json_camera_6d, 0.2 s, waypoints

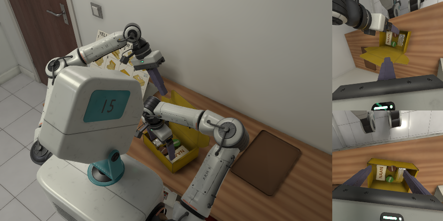R -15 146 1207, 13 61 78, -61 -57 55, 118. L -11 -75 1184, 43 80 43, -71 0 71, 0. Base. Camera 1064, 0 -69 -72
{"right": {"position": [-0.015, 0.146, 1.207], "rotation": [-0.779, 0.553, -0.296, -0.613, -0.570, 0.547], "gripper": 0.118}, "left": {"position": [-0.011, -0.075, 1.184], "rotation": [-0.565, 0.603, -0.563, -0.706, 0.000, 0.708], "gripper": 0.000}, "base": [0.000, 0.000, 0.000]}

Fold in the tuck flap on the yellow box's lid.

{"right": {"position": [-0.029, 0.149, 1.206], "rotation": [-0.774, 0.575, -0.266, -0.613, -0.573, 0.544], "gripper": 0.118}, "left": {"position": [0.034, -0.077, 1.156], "rotation": [-0.505, 0.631, -0.589, -0.700, 0.100, 0.707], "gripper": 0.000}, "base": [0.000, 0.000, 0.000]}
